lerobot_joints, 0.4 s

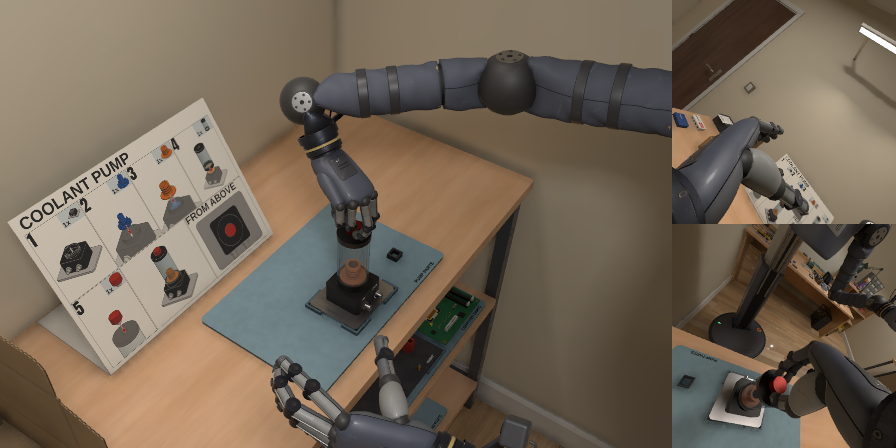R joints 82 19 -88 34 116 -107 -127, 594 -198 1041, -1 1 -100, -81 58 1, 21, tips 16 26 125, 24 63 126, 7 62 126, -10 40 66, -21 39 60. L joints -3 30 -1 129 15 -18 102, 533 207 1226, 60 -79 12, -77 -61 -19, 96, tips 15 12 123, 21 -106 124, 4 -106 125, -13 -107 122, -28 -104 102. Torso joints 817. Camera 426 673 1860, 16 -72 -68, -97 -23 0
{"right_j1.pos": 81.7, "right_j2.pos": 18.7, "right_j3.pos": -87.6, "right_j4.pos": 33.9, "right_j5.pos": 115.6, "right_j6.pos": -106.7, "right_j7.pos": -126.6, "right_grip.pos": 22, "right_thumb_x.pos": 15.7, "right_thumb_y.pos": 26.5, "right_thumb_z.pos": 125.1, "right_index_x.pos": 24.3, "right_index_y.pos": 63.2, "right_index_z.pos": 125.8, "right_middle_x.pos": 6.5, "right_middle_y.pos": 61.9, "right_middle_z.pos": 125.7, "right_ring_x.pos": -9.8, "right_ring_y.pos": 40.2, "right_ring_z.pos": 65.9, "right_little_x.pos": -21.2, "right_little_y.pos": 38.9, "right_little_z.pos": 59.5, "left_j1.pos": -2.7, "left_j2.pos": 30.1, "left_j3.pos": -1.1, "left_j4.pos": 128.5, "left_j5.pos": 15.4, "left_j6.pos": -18.5, "left_j7.pos": 102.3, "left_grip.pos": 100, "left_thumb_x.pos": 15.0, "left_thumb_y.pos": 12.0, "left_thumb_z.pos": 123.1, "left_index_x.pos": 21.1, "left_index_y.pos": -105.6, "left_index_z.pos": 124.2, "left_middle_x.pos": 4.0, "left_middle_y.pos": -106.2, "left_middle_z.pos": 125.3, "left_ring_x.pos": -12.6, "left_ring_y.pos": -106.9, "left_ring_z.pos": 121.5, "left_little_x.pos": -28.1, "left_little_y.pos": -104.4, "left_little_z.pos": 102.2, "t1.pos": 817.4}

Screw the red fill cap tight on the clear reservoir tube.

{"right_j1.pos": 81.9, "right_j2.pos": 18.9, "right_j3.pos": -87.8, "right_j4.pos": 34.6, "right_j5.pos": 115.4, "right_j6.pos": -106.4, "right_j7.pos": -126.0, "right_grip.pos": 4, "right_thumb_x.pos": 16.2, "right_thumb_y.pos": 41.9, "right_thumb_z.pos": 120.9, "right_index_x.pos": 22.8, "right_index_y.pos": 57.2, "right_index_z.pos": 123.2, "right_middle_x.pos": 5.5, "right_middle_y.pos": 57.8, "right_middle_z.pos": 122.2, "right_ring_x.pos": -9.8, "right_ring_y.pos": 40.2, "right_ring_z.pos": 62.9, "right_little_x.pos": -20.2, "right_little_y.pos": 38.9, "right_little_z.pos": 56.5, "left_j1.pos": -2.8, "left_j2.pos": 30.1, "left_j3.pos": -1.1, "left_j4.pos": 128.7, "left_j5.pos": 15.4, "left_j6.pos": -18.5, "left_j7.pos": 102.3, "left_grip.pos": 100, "left_thumb_x.pos": 15.0, "left_thumb_y.pos": 12.0, "left_thumb_z.pos": 123.1, "left_index_x.pos": 21.1, "left_index_y.pos": -105.6, "left_index_z.pos": 124.2, "left_middle_x.pos": 4.0, "left_middle_y.pos": -106.2, "left_middle_z.pos": 125.3, "left_ring_x.pos": -12.6, "left_ring_y.pos": -106.9, "left_ring_z.pos": 121.5, "left_little_x.pos": -28.1, "left_little_y.pos": -104.4, "left_little_z.pos": 102.2, "t1.pos": 817.4}
